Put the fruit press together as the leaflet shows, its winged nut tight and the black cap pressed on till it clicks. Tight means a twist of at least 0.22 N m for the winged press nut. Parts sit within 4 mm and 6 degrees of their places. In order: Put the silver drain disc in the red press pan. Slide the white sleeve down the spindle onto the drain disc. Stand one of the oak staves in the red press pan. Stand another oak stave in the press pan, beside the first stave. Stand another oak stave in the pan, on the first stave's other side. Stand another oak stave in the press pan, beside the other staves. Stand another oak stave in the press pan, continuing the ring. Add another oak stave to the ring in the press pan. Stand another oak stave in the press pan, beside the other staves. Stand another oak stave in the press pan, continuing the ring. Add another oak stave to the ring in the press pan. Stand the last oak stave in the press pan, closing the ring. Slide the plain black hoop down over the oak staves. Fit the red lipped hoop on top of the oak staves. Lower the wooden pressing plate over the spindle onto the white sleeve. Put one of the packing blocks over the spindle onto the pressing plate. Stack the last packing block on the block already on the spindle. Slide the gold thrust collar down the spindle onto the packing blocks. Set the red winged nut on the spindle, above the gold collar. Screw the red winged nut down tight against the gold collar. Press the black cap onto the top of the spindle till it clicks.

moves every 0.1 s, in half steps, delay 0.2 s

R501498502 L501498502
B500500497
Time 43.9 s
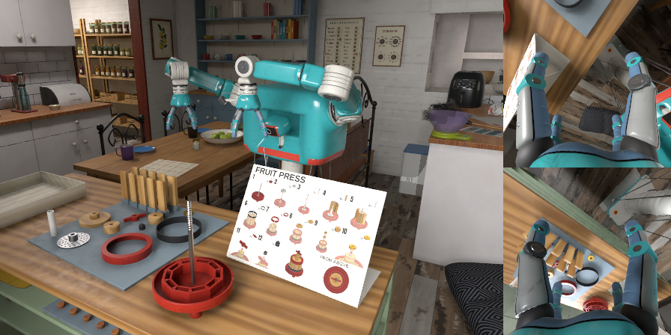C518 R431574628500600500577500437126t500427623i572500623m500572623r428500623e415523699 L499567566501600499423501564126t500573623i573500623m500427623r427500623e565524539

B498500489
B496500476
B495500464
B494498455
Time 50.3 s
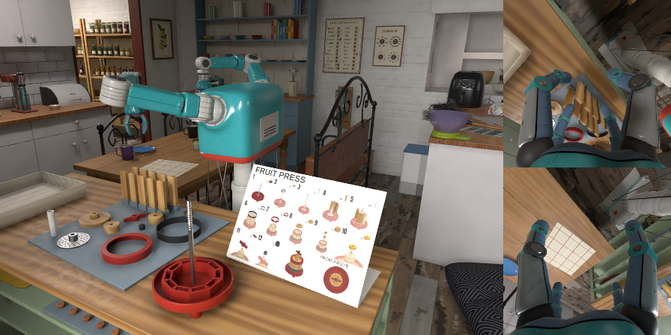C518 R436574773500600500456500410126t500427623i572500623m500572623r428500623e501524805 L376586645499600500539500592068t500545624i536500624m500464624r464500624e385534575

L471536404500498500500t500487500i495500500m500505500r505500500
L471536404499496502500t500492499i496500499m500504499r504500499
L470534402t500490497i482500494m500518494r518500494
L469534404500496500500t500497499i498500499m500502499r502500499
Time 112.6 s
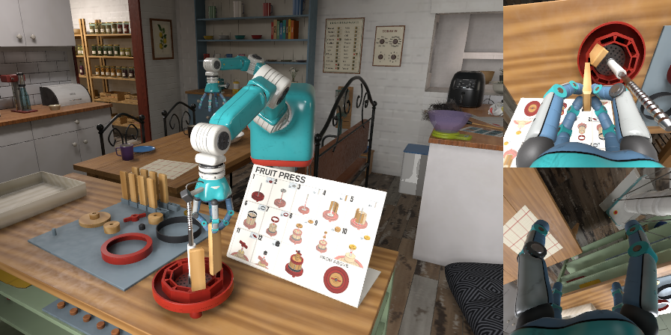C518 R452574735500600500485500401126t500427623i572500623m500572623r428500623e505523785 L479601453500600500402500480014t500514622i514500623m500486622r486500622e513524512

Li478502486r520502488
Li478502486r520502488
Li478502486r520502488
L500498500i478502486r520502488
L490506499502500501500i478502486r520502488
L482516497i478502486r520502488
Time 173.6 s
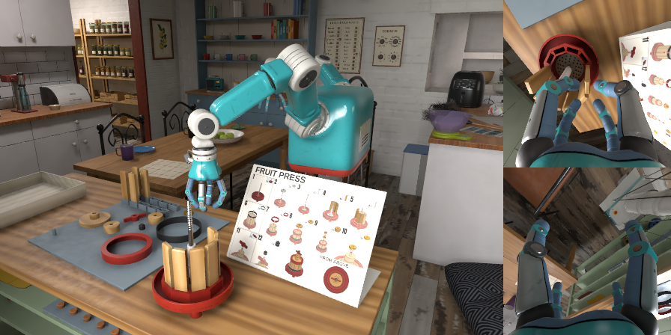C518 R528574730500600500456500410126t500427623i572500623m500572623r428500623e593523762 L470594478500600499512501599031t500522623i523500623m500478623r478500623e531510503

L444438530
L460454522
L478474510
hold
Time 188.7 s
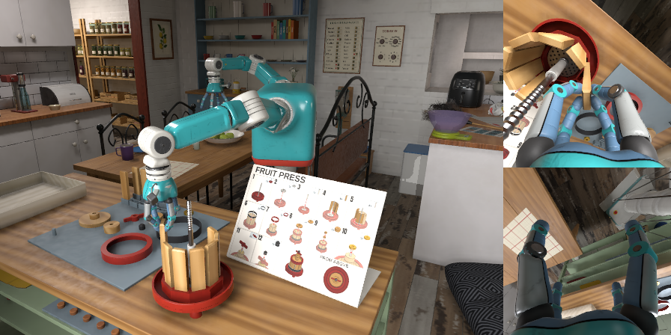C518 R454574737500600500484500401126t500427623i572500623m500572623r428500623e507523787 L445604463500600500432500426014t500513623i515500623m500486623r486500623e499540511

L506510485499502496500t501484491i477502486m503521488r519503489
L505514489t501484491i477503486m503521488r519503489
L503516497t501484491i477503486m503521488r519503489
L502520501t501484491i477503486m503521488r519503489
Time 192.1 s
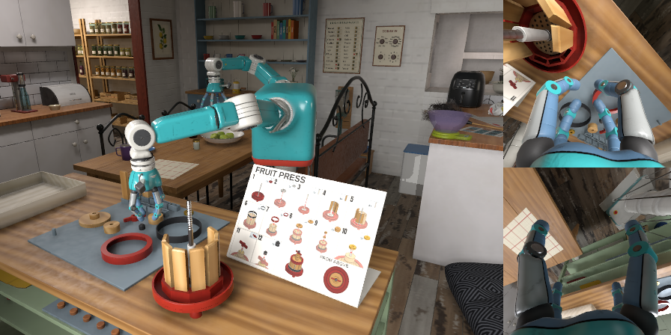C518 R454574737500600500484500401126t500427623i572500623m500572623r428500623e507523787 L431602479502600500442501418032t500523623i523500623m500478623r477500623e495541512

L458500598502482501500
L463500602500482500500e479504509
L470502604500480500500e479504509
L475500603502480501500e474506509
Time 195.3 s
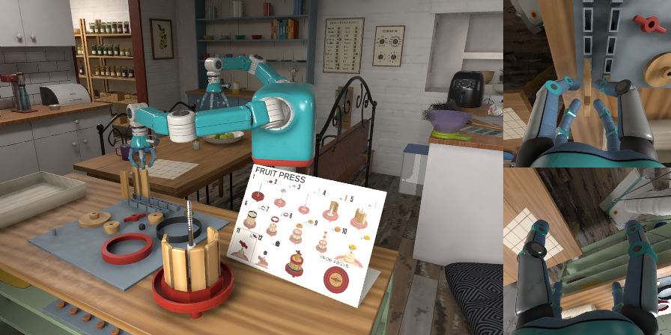C518 R454574737500600500484500401126t500427623i572500623m500572623r428500623e507523787 L392611611500600500521500402032t500523623i523500623m500478623r477500623e443561559

L506514500
L509530496
L507532496
L503524497
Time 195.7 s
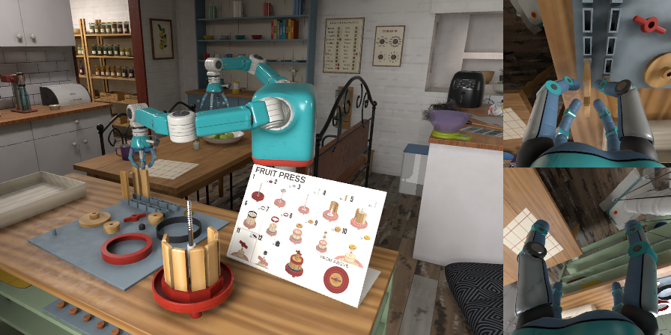C518 R454574737500600500484500401126t500427623i572500623m500572623r428500623e507523787 L392612611500600500521500402032t500523623i523500623m500478623r477500623e444562559

L502512501
hold
hold
Lt500495500i495500500m500504500r503500500
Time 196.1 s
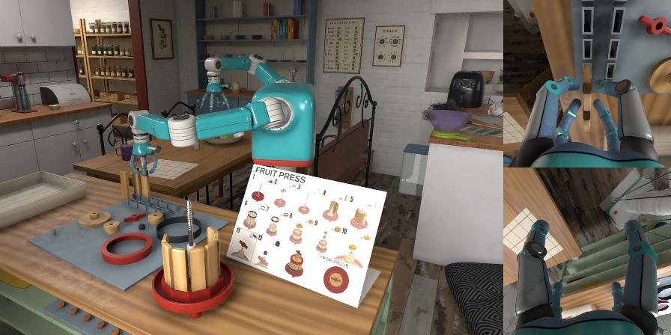C518 R454574737500600500484500401126t500427623i572500623m500572623r428500623e507523787 L393618610500600500521500402032t500523623i523500623m500478623r477500623e444564558

Lt500494500m500505500r504500500
Lt500494500i494500500m500505500
Lt500494500i494500500m500505500r504500500
Lt500494500i494500500m500505500r504500500
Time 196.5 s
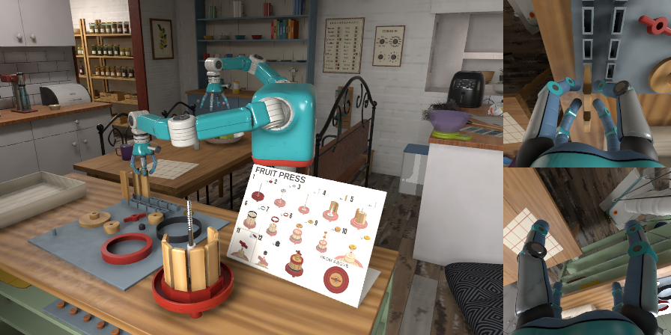C518 R454574737500600500484500401126t500427623i572500623m500572623r428500623e507523787 L393618610500600500521500402026t500520623i520500623m500480623r479500623e444564558

Lt500499500i499500500m500505500r504500501
Lm500501500r505500500
Lt500494497i493500497m500505497r504500498
Lt500487494i483500492m500513493r512500493
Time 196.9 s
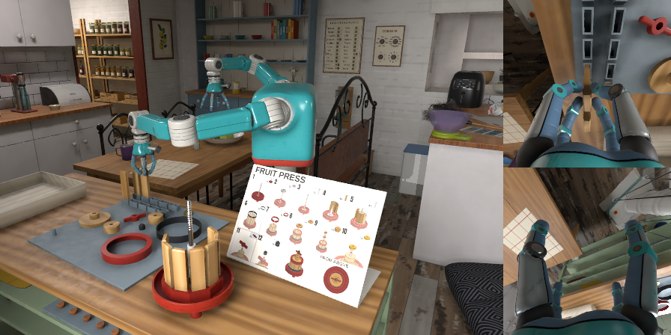C518 R454574737500600500484500401126t500427623i572500623m500572623r428500623e507523787 L393618610500600500521500402018t500516624i516500624m500484624r483500623e444564558

Lt500482491i476500486m500522487r519500488
Lt500483490i476500485m500523486r520500487
Lr519500489
Lt500484491m500521487
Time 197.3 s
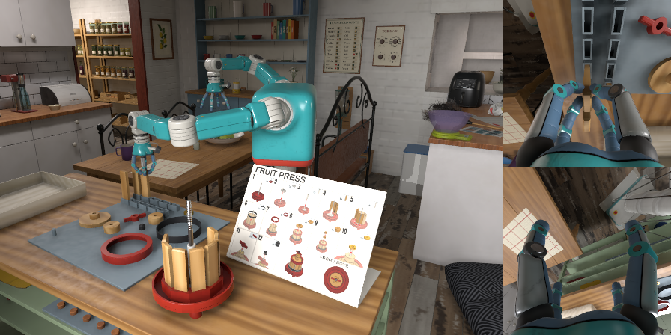C518 R454574737500600500484500401126t500427623i572500623m500572623r428500623e507523787 L393618610500600500521500402014t500514623i514500623m500486623r485500622e444564558

Li477500486
hold
hold
L502492501
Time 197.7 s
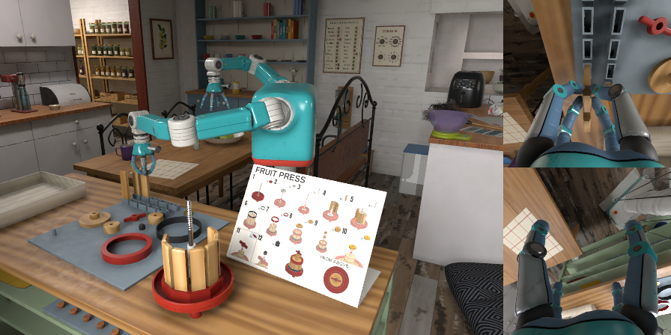C518 R454574737500600500484500401126t500427623i572500623m500572623r428500623e507523787 L393618610500600500521500402013t500513623i514500623m500486623r486500622e444564558

L502470501
L503446497
L507434477
L511436453499498502500
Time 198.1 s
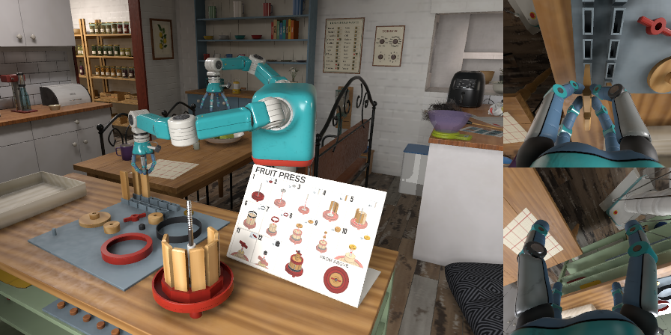C518 R454574737500600500484500401126t500427623i572500623m500572623r428500623e507523787 L393616610500600500521500402013t500513623i514500623m500486623r486500622e444563558

L518456424500494500500
L524478403500494500500
L526492393500494500500
L528492394500494500500
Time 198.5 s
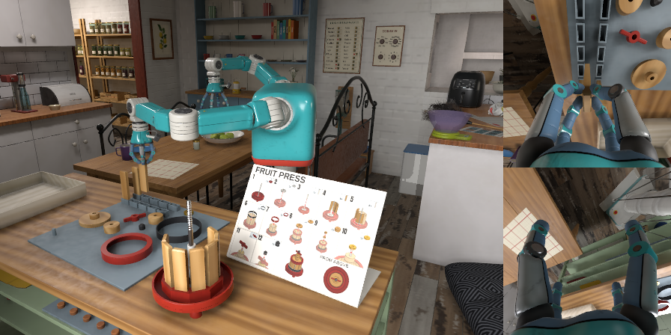C518 R454574737500600500484500401126t500427623i572500623m500572623r428500623e507523787 L395605603499600500522500402013t500513623i514500623m500486623r486500622e447557550

L534490395500494500500
L540490397500494500500
L547492399500494500500m501521487
L553492403500494500500m501521487
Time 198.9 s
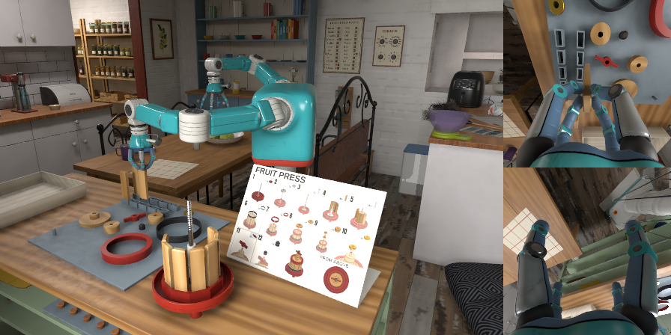C518 R454574737500600500484500401126t500427623i572500623m500572623r428500623e507523787 L401603578499600500528500404013t500513623i514500623m500486622r486500622e459555533

L558490406500494500500m501521487
L561490409498494499500m501521487
L563490410498492499500m501521487
L563492410500492500500m502521487
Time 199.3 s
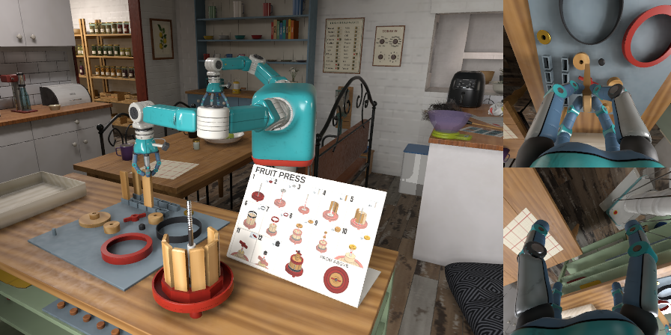C518 R454574737500600500484500401126t500427623i572500623m500572623r428500623e507523787 L412602557499600500532501405013t500513623i514500623m500486622r486500622e475549520

L563492410500494500500m502521487
L565492410501494498500m502521487
L565490410501494498500m502521487
L563490410500494500500m502521487
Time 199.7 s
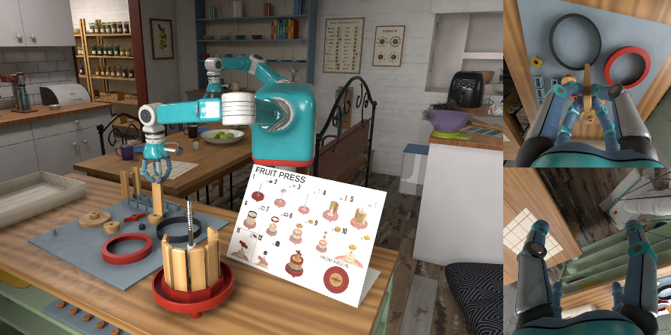C518 R454574737500600500484500401126t500427623i572500623m500572623r428500623e507523787 L426601537499600500537500407013t500513623i514500623m500486622r486500622e494538513

L564490408498494499500m502521487
L564492408498494499500m502521487e557458512
L563492410500494500500m502521487e549468512
L564492408500494500500m502521487e542472512
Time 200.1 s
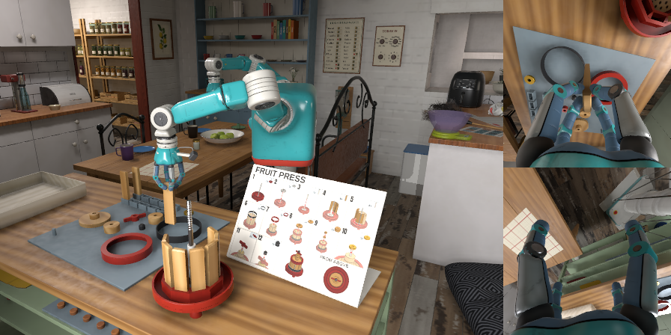C518 R454574737500600500484500401126t500427623i572500623m500572623r428500623e507523787 L440599518500600500541500409013t500513623i514500623m500486622r486500622e510525514

L564490408498494499500m502521487
L563490410498494499500m502521487
L563494410500494500500m502521487
L560500415500494500500i477501486m502521487
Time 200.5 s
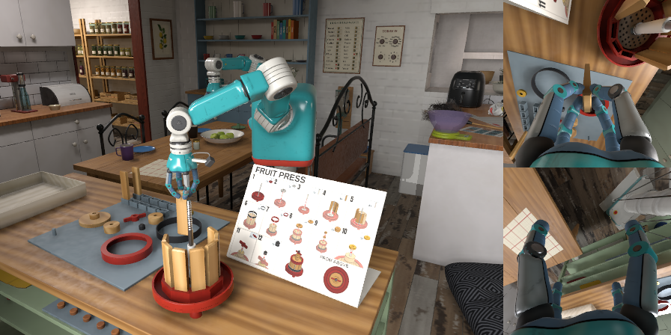C518 R454573737500600500484500401126t500427623i572500623m500572623r428500623e507523787 L454598499500600500545500411013t500513623i514500623m500486622r486500622e519518517

L543518437498494499500i477501486m502521487
L524534465t501484491i477501486m502521487
L512528487t501484491i477501486m502521487
Lt501484491i477501486m503521487r518501490
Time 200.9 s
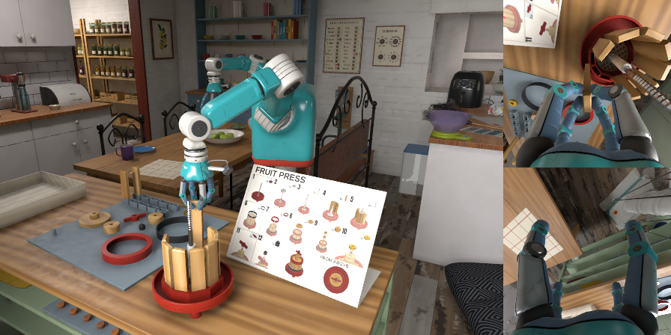C518 R454574737500600500484500401126t500427623i572500623m500572623r428500623e507523787 L466600482499600500550500413013t500513623i514500623m500486622r486500622e522517518

L502498501500500500500t501484491i477501486m503521487r518501490
Lt501484491i477501486m503521487r518501490
L500498500t501484491i477501486m503521487r518501490
Lt501484491i477501486m503521487r518501490
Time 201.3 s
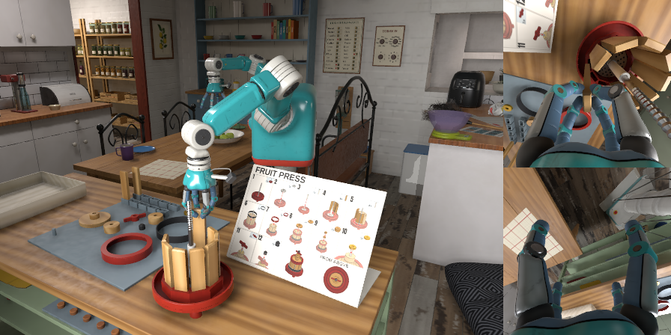C518 R454574737500600500484500401126t500427623i572500623m500572623r428500623e507523787 L467603480500600500550500413013t500513623i514500623m500486622r486500622e521518517

Lt501484491i477501486m503521487r518501490
Lt501484491i477501486m503521487r518501490
Lt501484491i477501486m503521487r518501490
L499498502t501484491i477501486m503521487r518501490
Lt501484491i477501486m503521487r518501490
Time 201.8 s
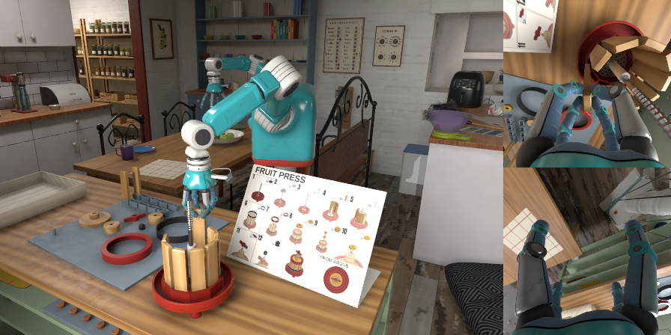C518 R454574737500600500484500401126t500427623i572500623m500572623r428500623e507523787 L467603480500600500550500413013t500513623i514500623m500486622r486500622e521518517

Lt501484491i477501486m503521487r518501490
Lt501484491i477501486m503521487r518501490
Lt501484491i477501486m503521487r518501490
L504502495502502501500t501484491i477501486m503521487r518501490
L509508484502504499500t501484491i477501486m503521487r518501490
